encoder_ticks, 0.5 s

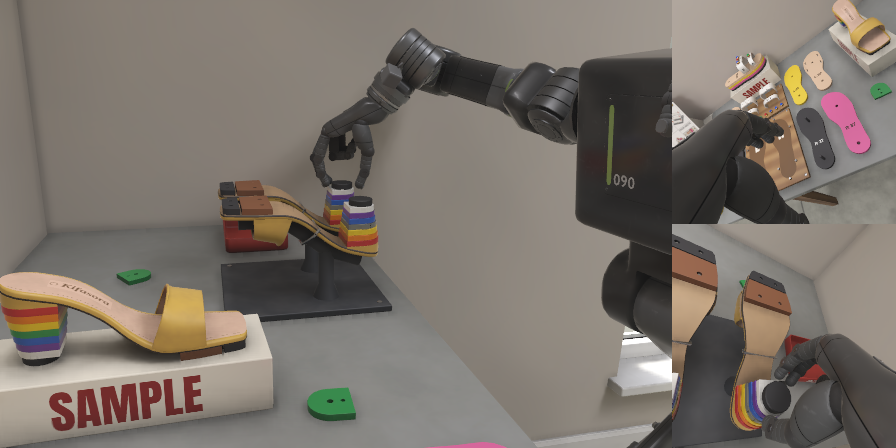R joints 139 77 -118 138 68 -94 92, 388 -335 165, 2 0 -100, 83 -56 2, 40, tips 15 19 125, 24 74 126, 6 75 125, -10 41 66, -22 39 60. L joints 121 71 -59 133 100 -107 63, 324 264 314, 0 0 -100, -100 0 0, 96, tips 15 12 123, 21 -106 124, 4 -106 125, -13 -107 122, -28 -104 102. Torso joints 212. Base. Camera 708 534 343, -32 -91 -27, -94 33 1
3628,2921,706,3621,2817,984,3095,40,15,19,125,24,74,126,6,75,125,-10,41,66,-22,39,60,3425,2851,1379,3560,3187,832,2761,96,15,12,123,21,-106,124,4,-106,125,-13,-107,122,-28,-104,102,212,0,0,2048

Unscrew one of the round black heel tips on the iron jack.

3589,2778,711,3560,2907,830,3449,15,15,26,125,23,67,126,6,69,125,-10,41,65,-21,39,59,3425,2850,1379,3560,3187,832,2762,96,15,12,123,21,-106,124,4,-106,125,-13,-107,122,-28,-104,102,213,0,0,2048
